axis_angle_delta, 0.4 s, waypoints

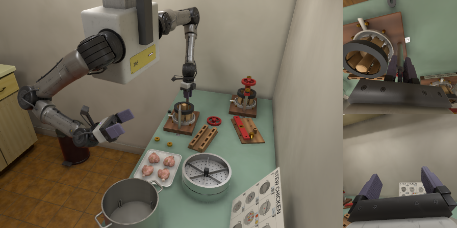R 199 -324 1256, 82 28 49, 28 -96 9, 94. L 126 433 968, 0 0 -100, 21 98 0, 17. Base. Camera 663 -909 1757, -37 76 -54, 90 44 0

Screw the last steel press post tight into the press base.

right position: 0.0 0.0 0.0; rotation: 0.07 0.60 -0.79 0.5
left position: 0.1 0.0 0.0; rotation: 0.00 0.00 -1.00 28.7; gripper: 2.7
base: 0.0 0.0 0.0
